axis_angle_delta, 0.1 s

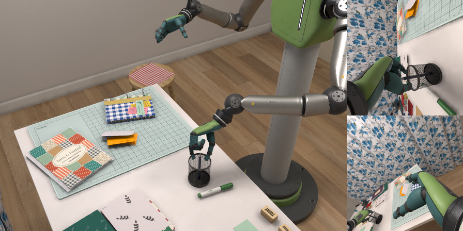R 513 -268 305, 46 84 -28, 87 -49 -2, 96, tips 15 -12 123, 21 106 124, 4 106 125, -13 107 122, -28 104 102. L 696 252 116, 40 50 -77, -78 63 0, 17, tips 15 -24 124, 15 -69 126, 6 -44 74, -10 -40 66, -22 -39 59. Camera 1246 1054 1092, -38 -68 -63, -87 49 -1

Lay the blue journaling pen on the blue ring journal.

right position: 0.0 0.0 0.0
left position: 0.1 -0.1 0.0; gripper: 1.1; thumb: 0.0 -0.4 0.0; index: 0.0 0.6 0.0; middle: 0.0 0.0 0.0; ring: 0.0 0.0 -0.1; little: 0.0 0.0 0.0
